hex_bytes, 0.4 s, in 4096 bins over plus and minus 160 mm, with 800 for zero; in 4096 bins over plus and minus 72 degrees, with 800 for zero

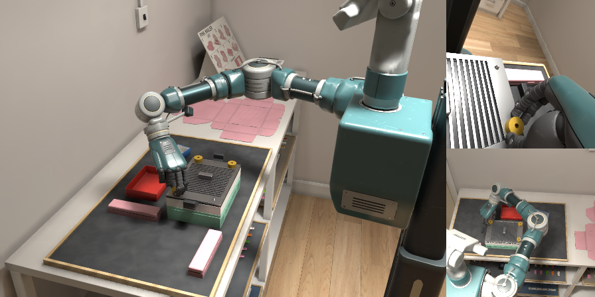R -112 632 943, 1 100 0, 54 -1 -84, 18, tips 16 27 124, 23 61 126, 6 59 125, -10 43 56, -22 42 51. Base. Camera 743, 1 48 88, 100 -2 0

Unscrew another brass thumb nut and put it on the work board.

7FC7FB8007F3802558F807E879A81C80C84881B80283080C800800800800800800800800800
